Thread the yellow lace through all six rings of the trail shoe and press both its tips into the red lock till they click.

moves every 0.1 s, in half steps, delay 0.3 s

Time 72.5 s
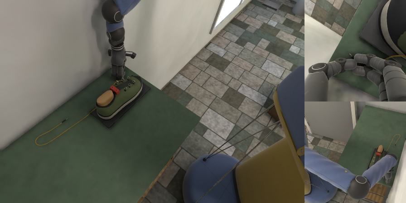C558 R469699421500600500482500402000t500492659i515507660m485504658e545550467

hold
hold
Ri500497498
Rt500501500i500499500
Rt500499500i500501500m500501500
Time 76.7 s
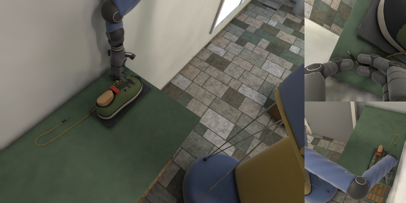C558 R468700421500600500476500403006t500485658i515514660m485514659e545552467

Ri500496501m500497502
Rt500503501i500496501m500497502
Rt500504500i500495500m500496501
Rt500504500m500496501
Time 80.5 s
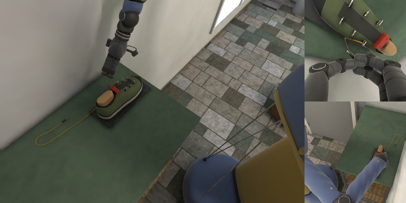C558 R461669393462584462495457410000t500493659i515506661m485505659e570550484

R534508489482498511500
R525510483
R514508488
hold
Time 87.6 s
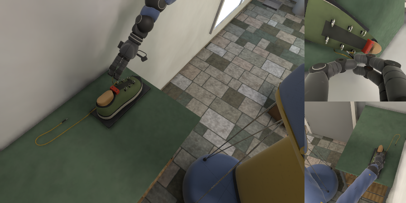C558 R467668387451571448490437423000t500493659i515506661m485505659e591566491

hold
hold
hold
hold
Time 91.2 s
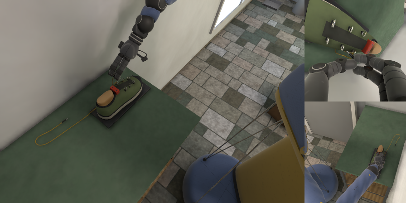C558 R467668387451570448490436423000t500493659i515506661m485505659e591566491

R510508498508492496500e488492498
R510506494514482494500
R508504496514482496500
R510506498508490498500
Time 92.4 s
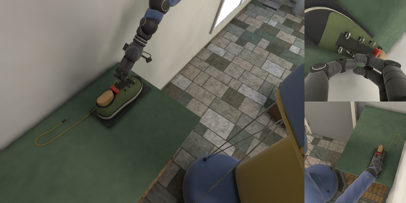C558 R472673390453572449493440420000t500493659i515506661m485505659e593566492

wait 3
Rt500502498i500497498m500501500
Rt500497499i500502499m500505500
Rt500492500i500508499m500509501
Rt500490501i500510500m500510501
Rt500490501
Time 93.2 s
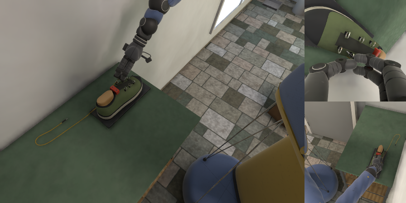C558 R472673389453572449493440420000t500493658i515506661m485506659e593566492

Rt500492501
Rt500496500
Rt500501500
hold
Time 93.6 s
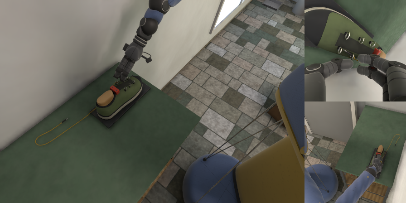C558 R472673389453572449493440420010t500483658i515515660m485515660e593566492

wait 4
R500496498
hold
hold
hold
R506492500496492504500t500501500i500499500m500499500
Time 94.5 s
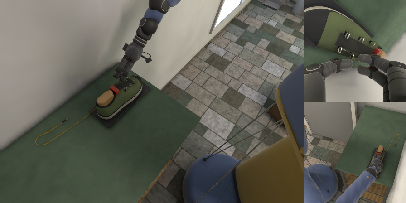C558 R472673389453572449493440420011t500482658i515516660m485516660e593566492

R510488504492484506500t500504498i500497498m500497498
R516494509488478508500t500501499i500498499m500499499
R518502509486472512500t500504498i500496498m500496498
R516510505484472511500t500506497i500495498m500495498
R514512502486476512500t500507497i500494498m500494498
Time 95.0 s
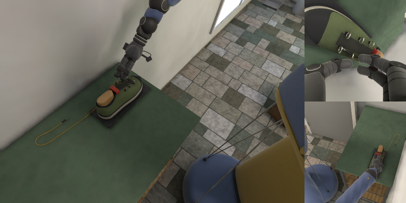C558 R473672390455570445499438422009t500484658i515515660m485515660e595566492

R508508500490484508500t500499501i500501501m500501501
Rt500495504m500503503
Ri500504503
hold
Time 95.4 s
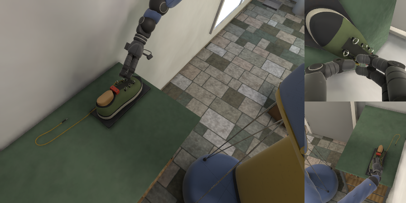C558 R476674391462559429519430431000t500490655i515510658m485510657e597567493

Ri500501501
R500502498500494500500
R498506498500488500500
R496506496500488500500
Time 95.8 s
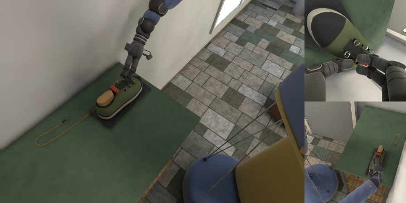C558 R477674391463558427522429433005t500485659i515513660m485513660e597568492

R496506494500490502500
R498504494
R498502496
R500500496
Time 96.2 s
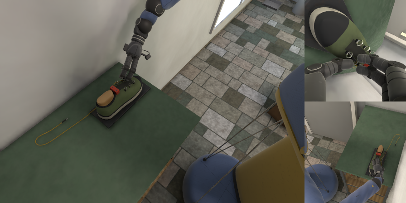C558 R476675391468557425526429435006t500485659i515513660m485513660e594569491

hold
Rt500504500i500495500m500496500
Rt500505500m500495500
Rt500505500i500495500m500495500
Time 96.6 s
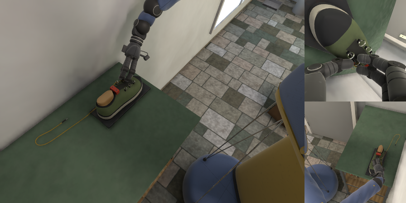C558 R475677390469557424528429435006t500485659i515513660m485513660e592569491

Rt500504500i500496500m500496500
Rt500501499i500499499m500499499
Rt500501498i500499498m500499498
hold
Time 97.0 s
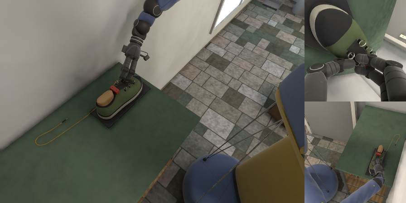C558 R475677390469557424528429435000t500489659i515508660m485509660e592570491

Rt500504498i500498499m500497499
hold
hold
Ri500498500
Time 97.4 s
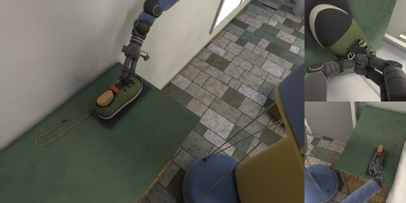C558 R475677390469557424528429435000t500488658i515507659m485508659e592570491

R502496496502500500500i500497499
R502496496508506494500t500504498m500498499
R504494496516514489500
R504492496522518485500t500505497i500497498m500497498
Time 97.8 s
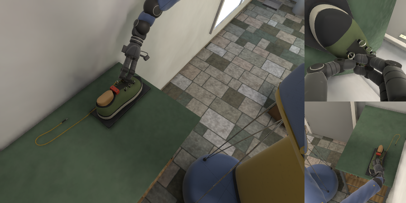C558 R475677390469557424528429435000t500490658i515507659m485507659e592570491

R504492496523518483500i500496498
R504492496523516483500t500506497m500497499e478484495
R504492496525516483500t500507496i500495497e466482491
R502492496525516483500m500497499
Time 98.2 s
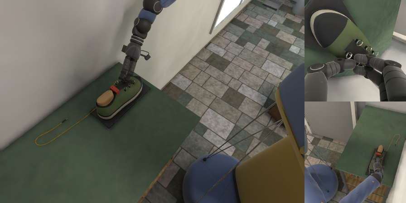C558 R475677390468569435515436425000t500490658i515506659m485505659e592568491

R502492496523514483500t500508495i500494496
R502492496516510489500i500493496m500497498
R502494496508504494500
hold
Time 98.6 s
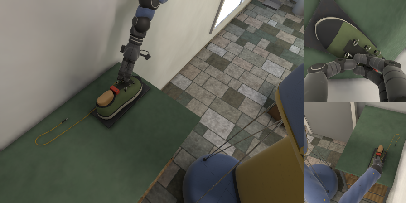C558 R476677390470582451498448414000t500491658i515506660m485504659e586564489

Rt500506496m500499500
R502494496502500500500
R504492496512504500500
R504490496526508503500
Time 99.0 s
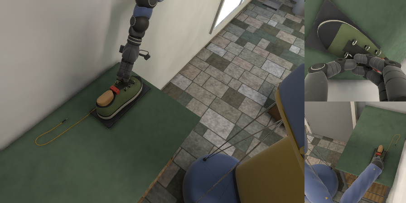C558 R476676391473586456493453412000t500491658i515506660m485503658e582564488

R504490494532508501500i500494496m500501501
R504490494532508499500t500505497i500495497m500499500
R504490496526506495500
R504492498518504491500t500503498i500497498m500501500
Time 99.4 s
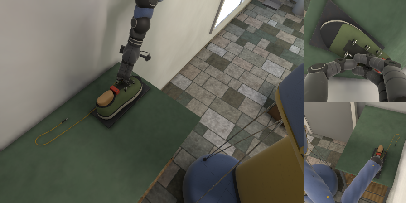C558 R476676391471590468490464407000t500491658i515506660m485503658e579563487

R504494500514504488500
R506494502514504488500
R506494502514504488500
R506494500514504488500
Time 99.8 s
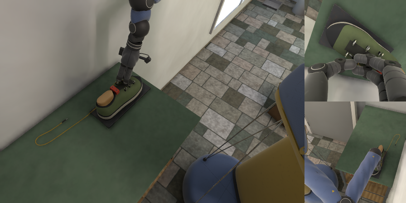C558 R477675391474595484485480403000t500491659i515506660m485503659e569562482

R506496500512504486500
R506496500512504486500
R506496500512504488500e453480468
R504494500512504488500
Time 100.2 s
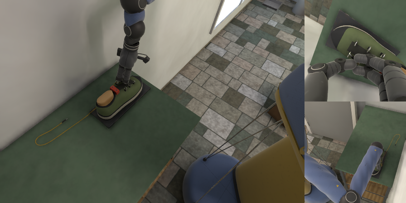C558 R478674392482598494481491402000t500491658i515506660m485504659e560560477

R506492500506506490500e471482479
R508492500500508494500e492482496
R508490502494512498500e508486506
R510492502492514498500e518502513
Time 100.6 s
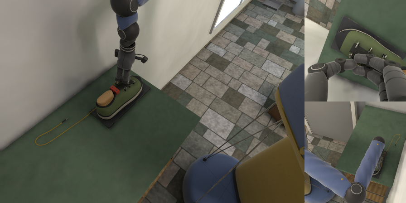C558 R479674393491600502477500403000t500491658i515506660m485504659e551557472

R506494500494510498500t500502499e512504508
hold
hold
hold
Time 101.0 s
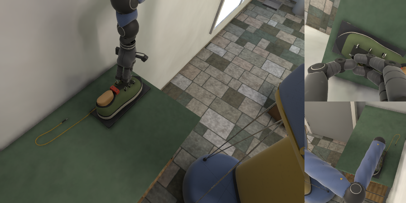C558 R480673394493600499469497405000t500491658i515506660m485504659e552554472

hold
R504496498
hold
R506496500496502502500
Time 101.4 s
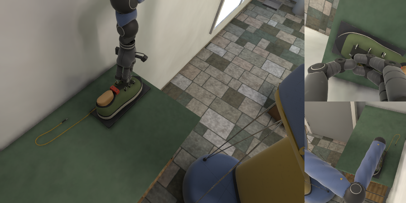C558 R480673393494600498468496405000t500491658i515506660m485504659e552554472

R512496500494504502500
R516494505494500500500i500496497
R516494505494494500500
R514494506500482496500
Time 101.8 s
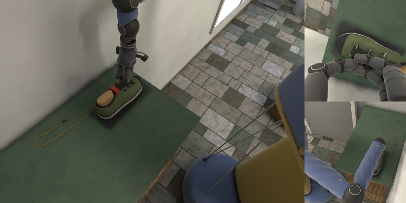C558 R481673394493600497467494406000t500491658i515506660m485504659e553554473

R510492508508472492500
R504490510510466492500
R502488512510466492500e475472483
R504486514512466492500
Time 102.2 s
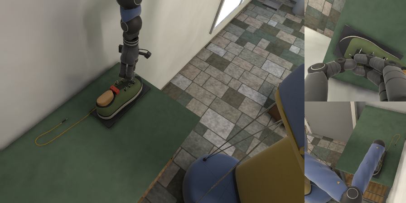C558 R484672395495600495475494403000t500491658i515506660m485504659e557554476

R502484514512466492500
R503486516512466490500
R502486514512466492500
R504486512512466492500
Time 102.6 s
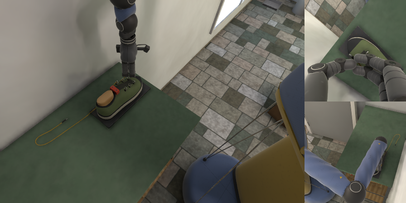C558 R484670399501600502501502400000t500491658i515506660m485504659e551549472

R506486514512470492500
R509484520508478496500
R515482526502488498500e502408496
R523480535498500502500e524410513
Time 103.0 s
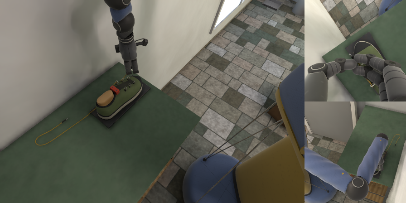C558 R485667403506599511527509404000t500491658i515506660m485504659e547547469

R529472545494506504500e553440534
R535474547492510504500e574488552
R535482545492510504500e576510552
R531482545492510504500e578508551
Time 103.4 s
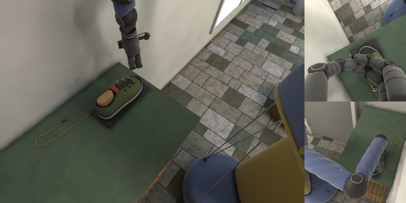C558 R488664410505599512533510406000t500491658i515506660m485504659e548536469

R535482545490512504500e583510547
R535478545490512504500
R537476547492510504500
R535476545
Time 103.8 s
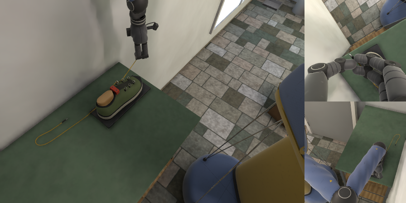C558 R495661420502600505525504403000t500491658i515506660m485504659e565535480

R525482539498506502500
R495500526500516500500
R468518513500526498500
R448532496502526498500
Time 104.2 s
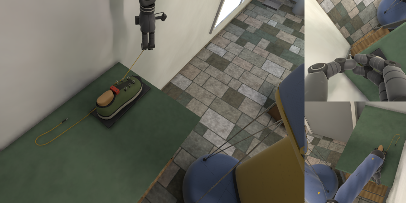C558 R502656430500600500519500402000t500491658i515506660m485504659e583537489

R442540486502522500500
R441544476500518502500
R441542470500514502500
R439542466500512502500
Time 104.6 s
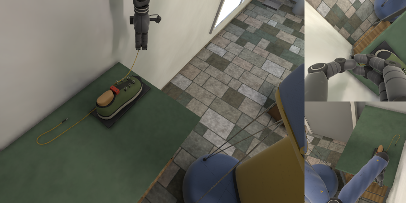C558 R494662432501600500502500400000t500491658i515506660m485504659e580538488

R443538466500510502500
R467522479
hold
hold
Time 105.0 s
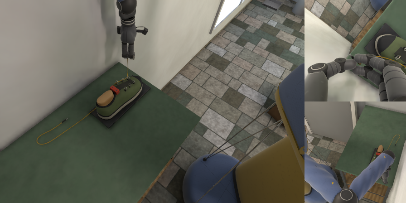C558 R480672426501600500491500400000t500491658i515506660m485504659e564541481

hold
hold
hold
hold
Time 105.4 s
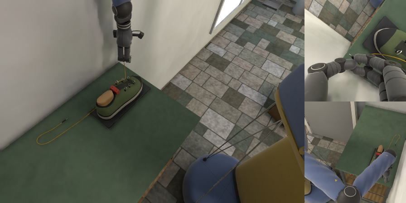C558 R478674425500600500490500400000t500491658i515506660m485504659e560543478

hold
hold
hold
hold
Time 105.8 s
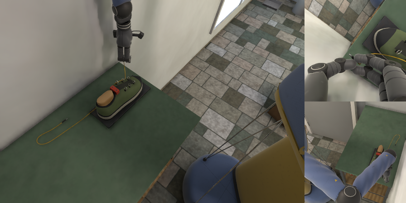C558 R477674425500600500490500400000t500491658i515506660m485504659e560543478

hold
hold
R494500492
R486502486
R481504481502502500500
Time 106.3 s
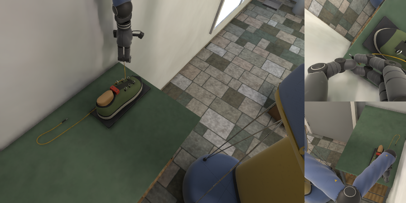C558 R477674425500600500490500400000t500491658i515506660m485504659e560543478

R479506479
R479508479500502502500
R479510479500504502500e475506483
R477514477e469506479
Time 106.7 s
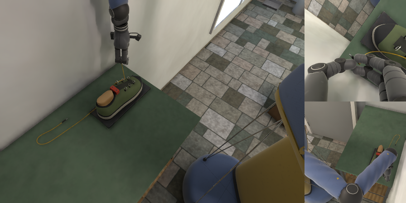C558 R474675422500600500489500401000t500491658i515506660m485504659e556543476

R473518477500504500500e465510475
R473526477500504500500
R473530479500504502500
R481542483500506502500
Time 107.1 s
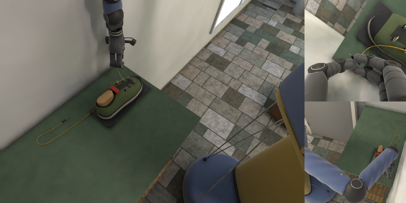C558 R468679418500600500487500401000t500491658i515506660m485504659e550544471

R486548492500506500500
R496548498
R504546504
R510536508
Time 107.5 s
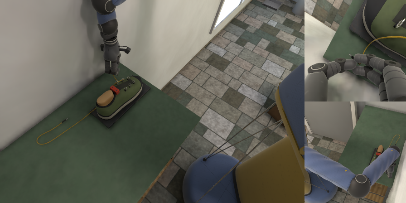C558 R463687414500600500483500401000t500491658i515506660m485504659e543549466

R514520512e506508504
R520510515
R520504515
R519502517
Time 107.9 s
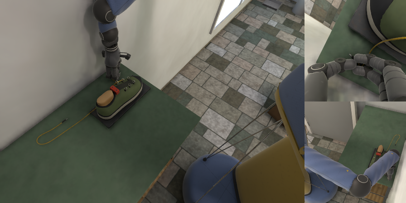C558 R463697416501600500482500402000t500491658i515506660m485504659e542554464

R520500515
R518500513
R516500511
hold
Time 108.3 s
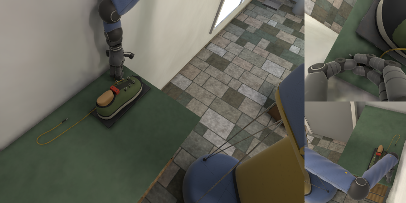C558 R467699420500600500482500402000t500491658i515506660m485504659e545554467

hold
hold
hold
Rt500501500i500498499
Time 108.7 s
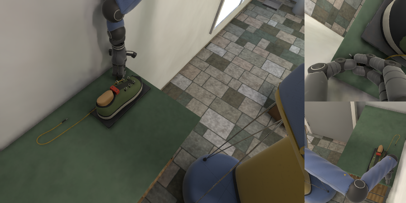C558 R469699422500600500483500402000t500491658i515506660m485504659e547555469

Rt500499500i500499500
Rt500498500i500502500m500502500
Rt500497500i500503500m500503500
Rt500496500i500505500m500505500
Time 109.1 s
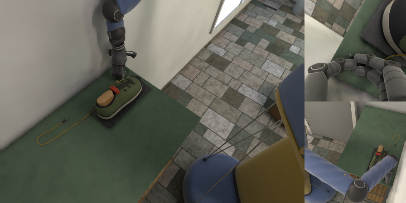C558 R469699422500600500483500402000t500491659i515506660m485504659e547555469

Rt500493500i500508500m500509501
Ri500507500m500508501
Rm500507501
hold
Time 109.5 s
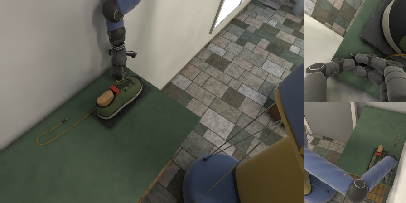C558 R469699422500600500483500402000t500487659i515510660m485508659e547555469

hold
R502492498
R502484498
R498478496500498500500
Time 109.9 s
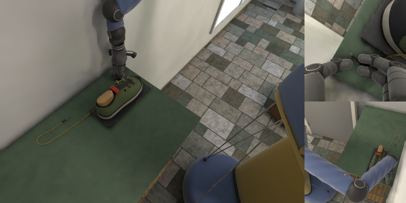C558 R469699422500600500483500402011t500482658i515516660m485516660e547555469

R490480490500496500500
R490488490
R494494494
hold
